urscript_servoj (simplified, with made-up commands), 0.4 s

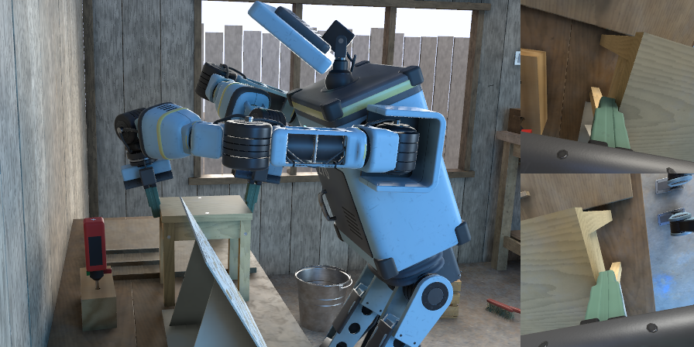R joints 131 0 -99 114 -86 79 22, 330 63 1004, 18 -1 -98, -98 -1 -18, 0. L joints 116 11 -91 63 103 -99 -37, 551 63 1003, -22 0 -98, -98 0 22, 0. Torso joints 442. Base. Camera 638 1517 1405, -22 -95 -21, -98 22 2
right: servoj([2.2924, 0.0077, -1.7234, 1.9925, -1.4935, 1.3810, 0.3827])
right: rq_move(255)
left: servoj([2.0190, 0.1944, -1.5808, 1.1046, 1.7952, -1.7309, -0.6450])
left: rq_move(255)
set_torso([0.442])
set_base([0.000, 0.000, 0.0000])

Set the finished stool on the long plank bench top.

right: servoj([2.3356, 0.0246, -1.6541, 2.0123, -1.4269, 1.4274, 0.3849])
left: servoj([2.0592, 0.1542, -1.5672, 1.0096, 1.8107, -1.7791, -0.6906])
set_base([0.000, 0.000, -0.0001])
